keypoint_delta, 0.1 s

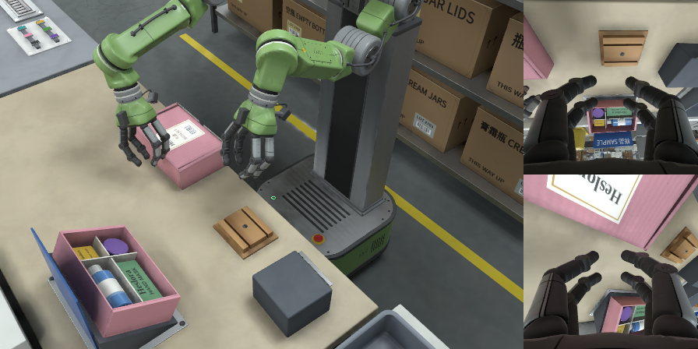R -272 889 959, 21 93 -31, 89 -31 -32, 30, tips 18 -24 147, 18 23 146, -18 23 147, -18 -22 146. L -46 810 845, -29 91 -30, 61 -7 -79, 40, tips 18 28 146, 18 -28 147, -18 -28 147, -18 28 147. Base. Camera 977, 0 70 71, 100 0 0

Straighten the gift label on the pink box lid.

R527501508495501500503498497t500500501i500500500m500500499r500500500 L500500501500500499500500499t500500500i500500500m500500500r500500500
